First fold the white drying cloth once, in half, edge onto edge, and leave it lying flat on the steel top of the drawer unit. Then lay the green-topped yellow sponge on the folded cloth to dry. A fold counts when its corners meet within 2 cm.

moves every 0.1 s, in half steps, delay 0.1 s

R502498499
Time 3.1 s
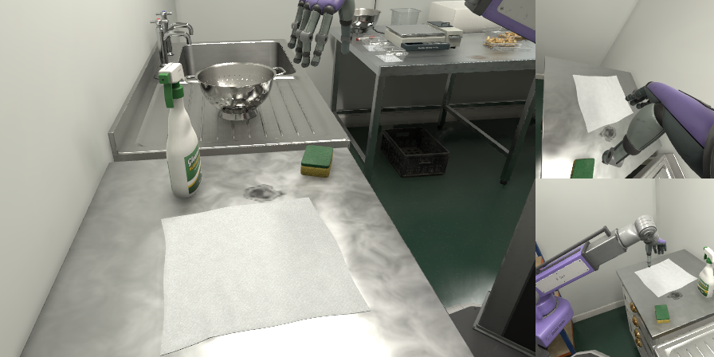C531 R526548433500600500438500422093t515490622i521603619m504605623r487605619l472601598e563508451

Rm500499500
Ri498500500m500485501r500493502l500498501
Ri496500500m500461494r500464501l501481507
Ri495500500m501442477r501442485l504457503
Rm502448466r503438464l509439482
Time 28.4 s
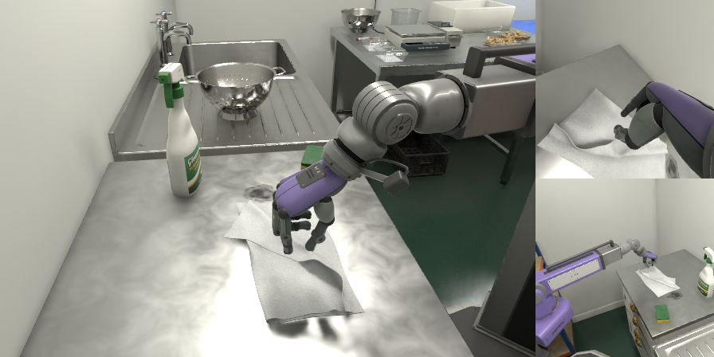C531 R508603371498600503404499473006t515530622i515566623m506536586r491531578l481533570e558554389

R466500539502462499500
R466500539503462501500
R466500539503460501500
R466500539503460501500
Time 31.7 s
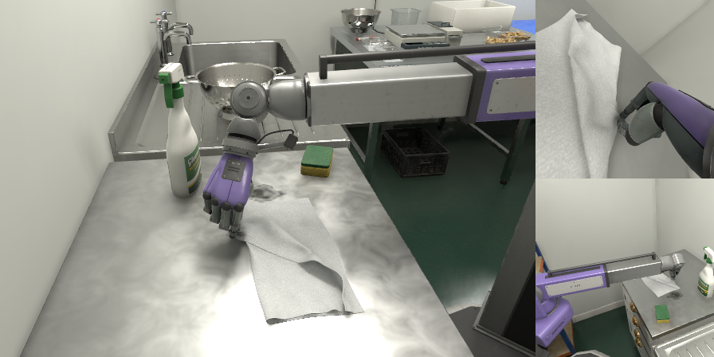C531 R482618398487599505481502402000t516542618i516558621m506534582r492530574l483531565e515566424

Rt500504501i501494499m500499496r500499496l500499496
Rt499502501i500497499m501499496r500499496
Rt499501501m501499496r500500496l500501499
Rt499500501i500498499m500500497l500501502
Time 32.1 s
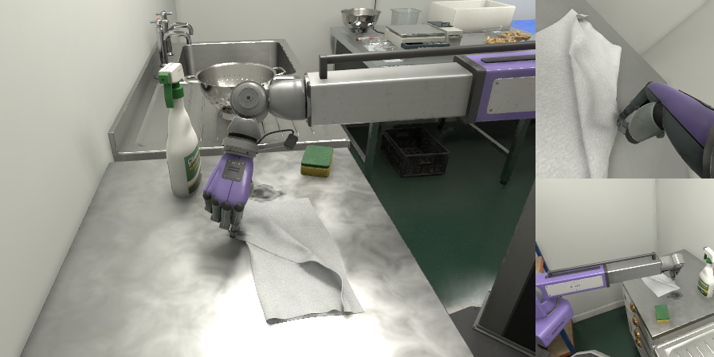C531 R482618398487599505481502402000t516544620i516558621m507533577r492529568l483531560e516566424

Rt500502500i501495499m500500499r500501500l500501504
Rt500507498i502490497m500500499r500501500l500500503
Rt500510496i502486495m500499497r500500497l501500500
R501502502m500499496l501500498
R500500500m500499496l501500497
R500496500t501510496m501499496r500500496
R501490502m501499496l500500498
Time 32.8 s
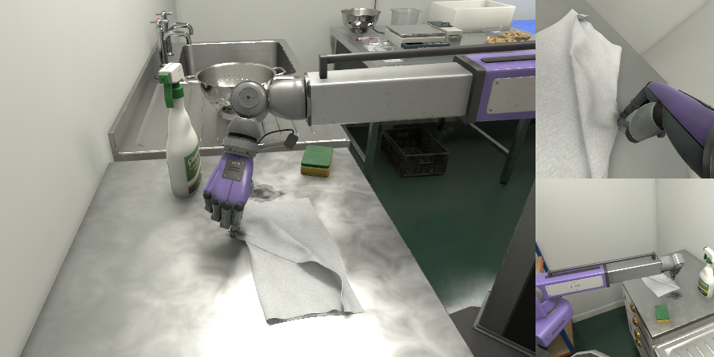C531 R482618398487599505481502402000t516544620i516557621m506533574r492529567l483531559e516565424

R503480503t501509496i502487496r499500497
R508470506t500505499i501492498r499500497
R516462510t500502500i501495499r499500498l501500501
R521462512t500504500m500500501r500501499l501500502
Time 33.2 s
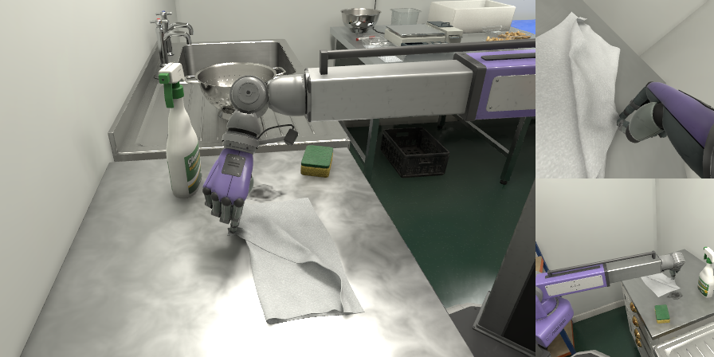C531 R483614399487599505481503402000t516544620i517556621m507532571r492529564l483531557e517561425

R515474508t500505499i501494499m500500502r500501500l501500503
Rr500501501
Rt500506498i501494498m500500502
Rt500508498i501493498
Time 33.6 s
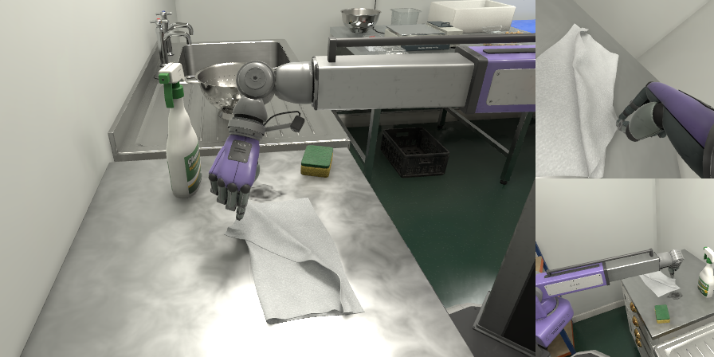C531 R485610400487599505481503402000t516543621i517555621m507533572r492530565l483531558e519559425

Rt500510496i501491497m499500500r500500498l501500500
Rm500500499
R497498497t500505498i501495499m500500502r499500500l500500502
R491500492t500494500i499504501m500501509r499501504l500500506
R486500490t500486501i499511502m500500511r499501509l500501510
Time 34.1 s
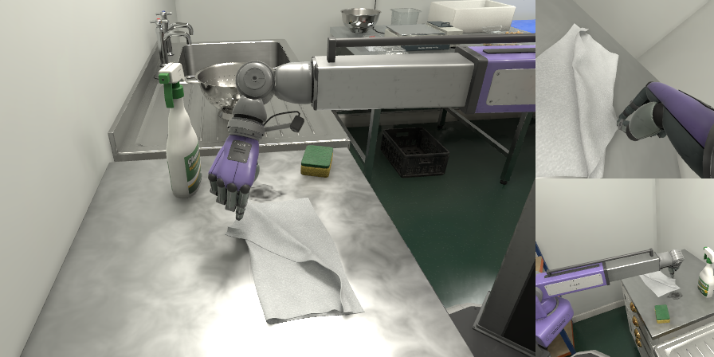C531 R485610400487599505481503402000t515544621i517555621m507533572r492530566l483531558e518559425

R486500490t499486501i498512502m499503512r500501505l500501509
Rr500501503
Rt500495500m500503505r500501503l500501505
R502498499r500500504l500501502
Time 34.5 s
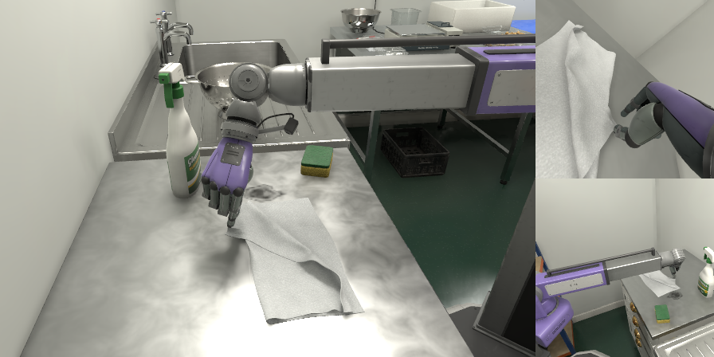C531 R482610398487599505481503402006t515530622i515566623m506536585r492531574l482531568e516559424

Rr500500502l500501502
Rr500500501
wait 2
R502512506500490500500t500498500i500502500
R503524509498482501500
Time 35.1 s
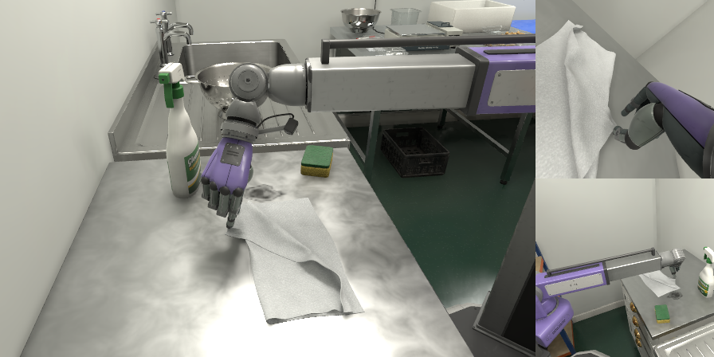C531 R482610398487599505481503402008t515529622i515567623m507537587r492531578l481532570e516559424

R502530512498484501500i500501500
R503528508
R503526501
R502522499
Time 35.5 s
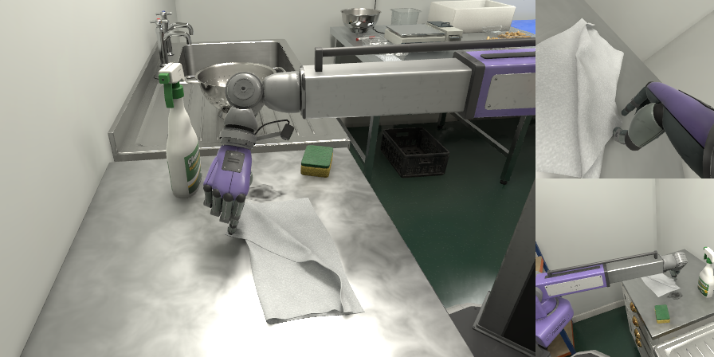C531 R482616400486599503490502401011t515527622i515568623m507537587r492531578l481532570e514565426

R502514499
hold
hold
hold
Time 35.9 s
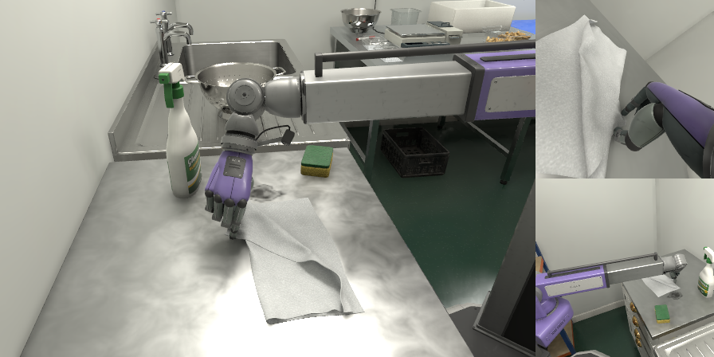C531 R483618400486599503490502401010t514527622i515568623m507537587r492531578l481532570e514565426

Rt501503501i500498500
Rt501502500
Rt502508498i501492499m500499498r500499498l501500499
Rt502514496i502486497m500498496r500499496l502499496
Rt502516496i502485497m500498496
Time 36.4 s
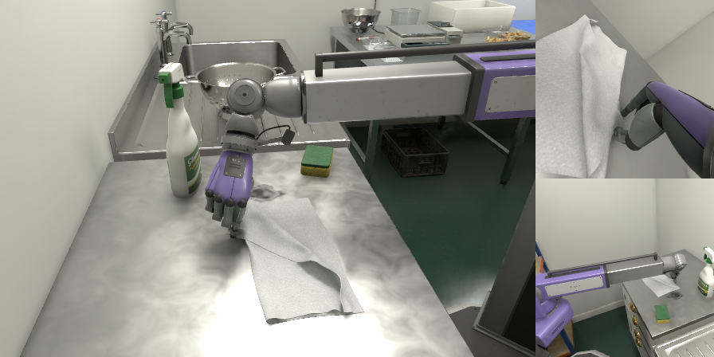C531 R483618400486599504490502401005t514530621i515564622m507536586r492531577l482532570e514565426

Rt502512497i502487497m500498496r500499496l502499496
Rt501508498i502489497m500498496r500499496l502500496
Rt501510498i502488496m500498496r500499496l501500496
R501504502t501511497i502488496m500499496r500499496l501499496
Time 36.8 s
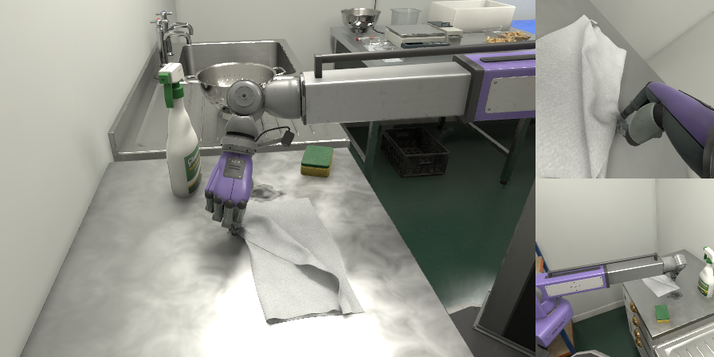C531 R483618399486599503490501401000t516541619i517556621m507534581r492530573l483531564e514566426

R501500502t501511497i502487496m500499496r500499496l500499496
R500498500m500499496r500499496
R500496500m500499496r500499496l500500498
R503488501t501511496m500499496r500499496l501501498
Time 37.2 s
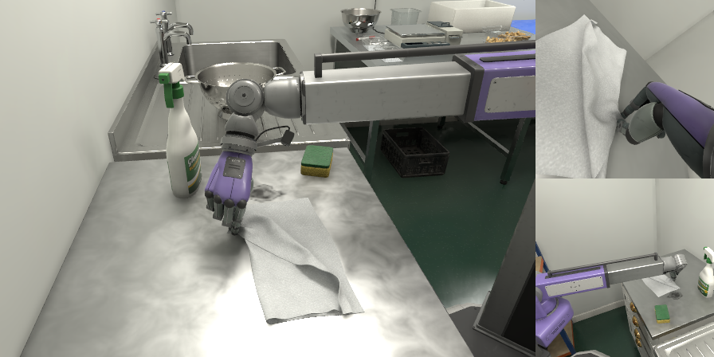C531 R482618400486599503490502401000t516542620i517556621m507533577r492529568l483530559e514565426

R505478503t501507498i502491497m500499496r500500496
R511466507t500504499i501494498m500499496
R516460511m500500497l500500501
R518464511t500504499m500500499r499501499l500500502
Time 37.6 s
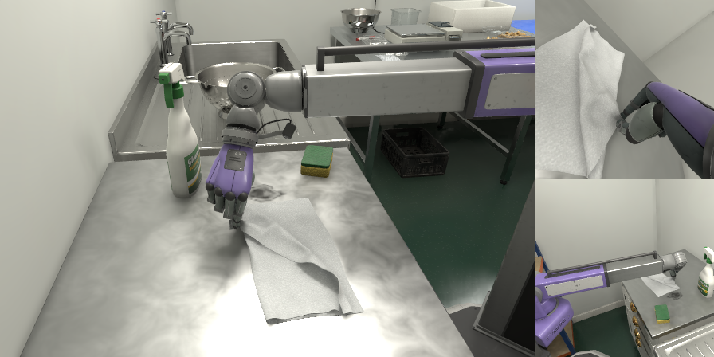C531 R484612401486599503490502401000t515541620i517556621m507532572r492528565l484531557e515561427

Rm500501501l500500503
hold
Rr500501499
hold
R504494501r500500499
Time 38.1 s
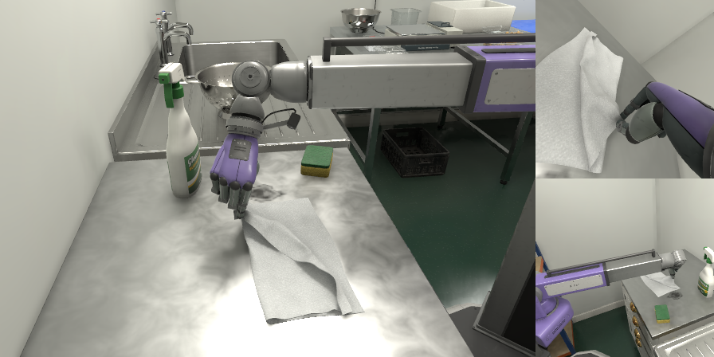C531 R485610402486599503490502401000t515541621i517556621m507533573r492529566l483531559e517559428

R516480510500510500500
R527466518500522500500
R540462527498530501500
R548466530498532501500m500500501
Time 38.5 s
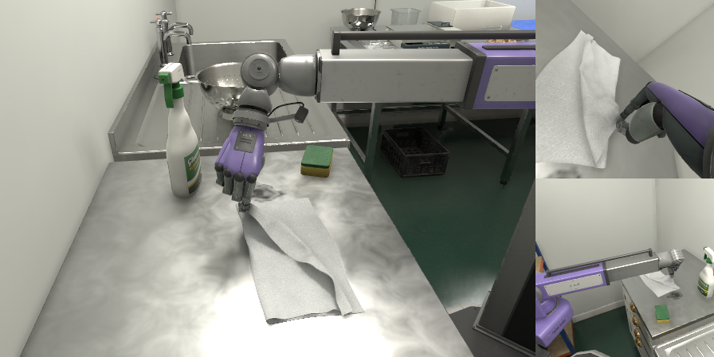C531 R489605404487599504478501402000t515541621i517556621m507533573r492529567l483531559e524555429

R554474535500532500500
R554486535500532500500t501506498i501493498m500499500r500500498
R554506537500532500500t501508497i501491497m500500498r500500497l501500500
R554526537500530500500t501509497i501490497m500500497l501500499
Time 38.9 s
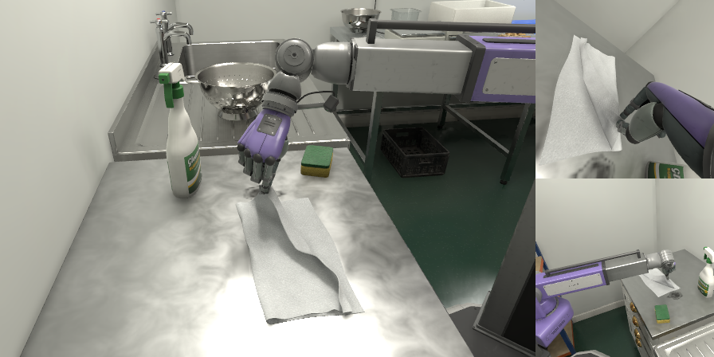C531 R500603411488599506458501409000t515541621i517556621m507533573r492529566l483531559e539553433

R551540534500530500500t502511496i502489496
R545544529500532500500t502512495i502487495m500500498r499500497
R535536522500532500500t502513495i502486495
R527526517500530500500t502511496i502488496l500500499
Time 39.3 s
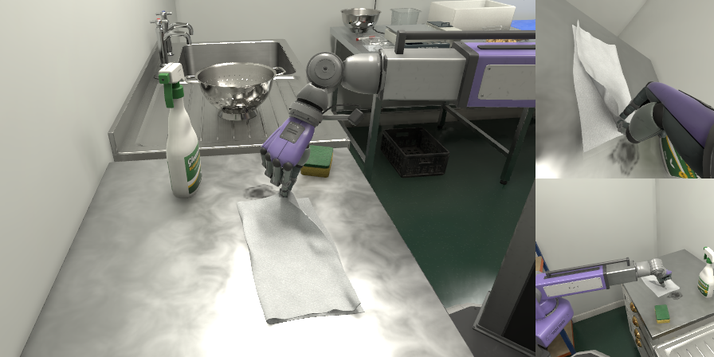C531 R508610417489599508440500420000t514541621i517556621m507533571r492529565l483531557e552559435

R518522511t502509497i502490497r500500498
R513524506501508502500t501506498i501492498
R506518504t501501499i500498499m500500503r500500502l501500502
R503508501500500500500t501490500i499508501m500501511r499501506l501499507
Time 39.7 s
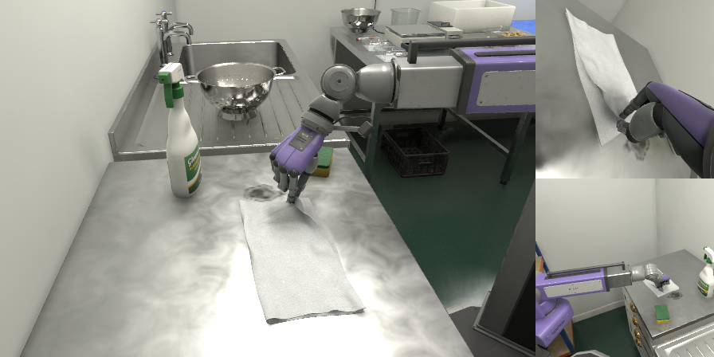C531 R511615419489599509433500426000t514541621i517556621m507533571r492529564l483531556e557563435

Rt501483501i499515502m500503511r499502512l500501510
Rt500483501i498516502m500502512
Rt500489501i499510501m500503508r500501507l500501505
Rt500496500r500501503
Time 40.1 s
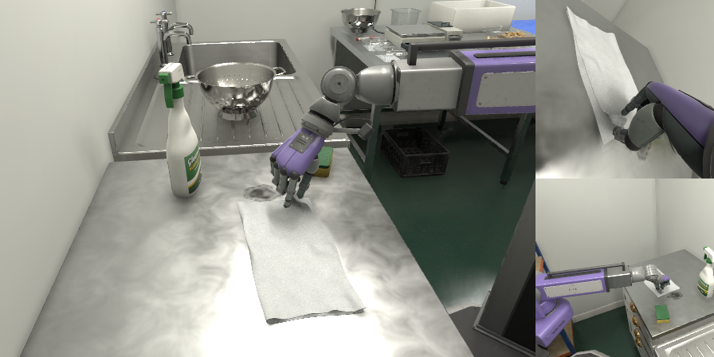C531 R511615419490599509433500425014t515524622i515571623m507535585r491531576l482531566e557563435

Rr500501502l500501505
hold
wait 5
R503500501
R506500504
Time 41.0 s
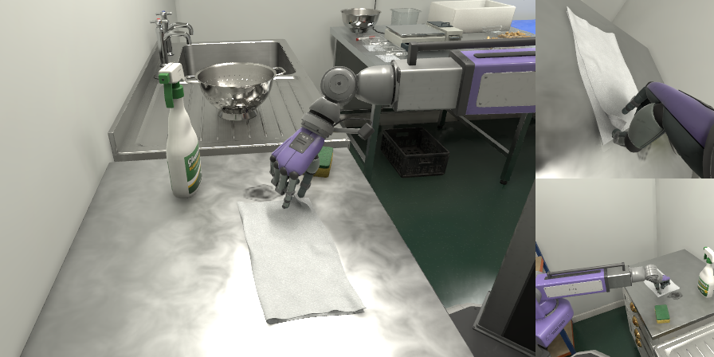C531 R511615419490599509434500425016t515523622i515572623m507537587r491532579l482532570e557563435

R509502510502500499500
R515502514503500497500
R520504516
R528502520503500497500
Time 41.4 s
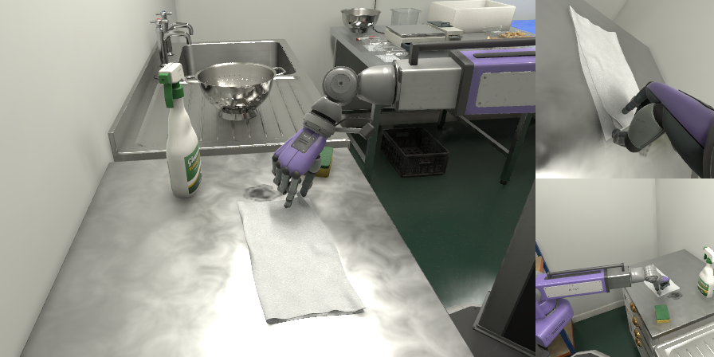C531 R513616421491599510434502425016t515523622i515572623m507537587r491532579l482532570e559564437

R530502522
R528500522
R526500521
R520502516
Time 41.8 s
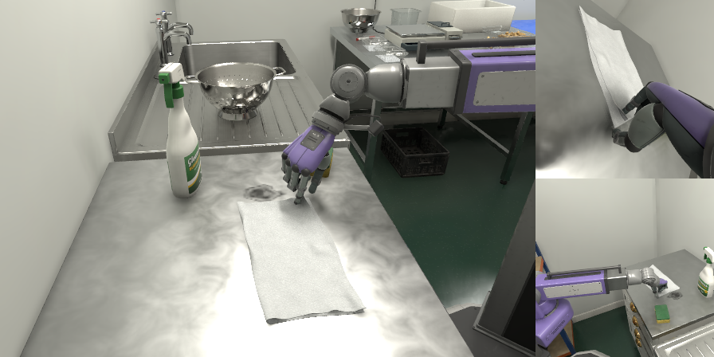C531 R518616425492599511434503425016t515523622i515572623m507537587r491532579l482532570e562564439

R511506509
hold
hold
Ri500499500
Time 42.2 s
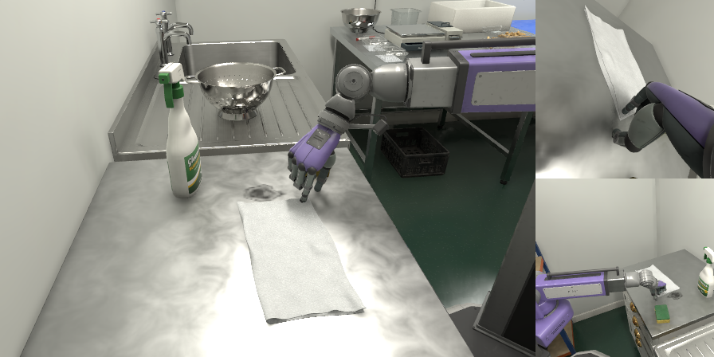C531 R520617427492599511434503425016t515523622i515572623m507537587r491532579l482532570e565564441

R502500499
hold
Ri500499499
hold
Ri500500499
R499500498
